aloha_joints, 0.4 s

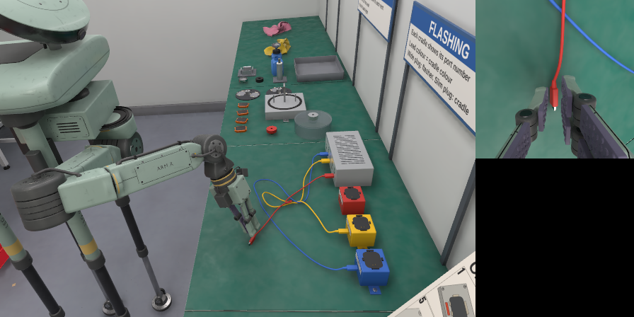R joints 96 107 -83 138 86 -75 162, 595 -175 841, 33 -17 -93, 83 -41 37, 14. Torso joints 579. Base. Camera 653 -841 1525, -8 82 -57, 99 4 -9
[1.683, 1.871, -1.443, 2.403, 1.502, -1.305, 2.823, 0.12, 0.579, 0.000, 0.000, 0.000]

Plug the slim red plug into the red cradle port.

[1.685, 1.802, -1.471, 2.460, 1.369, -1.326, 2.882, 0.12, 0.580, 0.000, 0.000, 0.000]
